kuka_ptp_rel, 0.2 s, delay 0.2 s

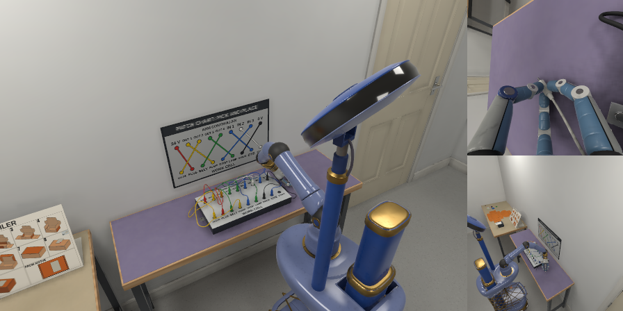R joints 2 60 -17 77 -29 68 -49, 495 -266 17, -44 -57 -69, 43 54 -72, 10, tips 0 -11 145, 12 5 146, -13 6 146. Torso joints 513. Base. Camera -456 742 1157, 69 -44 -57, -57 -82 -6

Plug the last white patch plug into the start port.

PTP_REL {A1 -0.07, A2 -1.15, A3 -0.08, A4 0.33, A5 -0.08, A6 0.63, A7 -0.51}
GRIP(0.0)
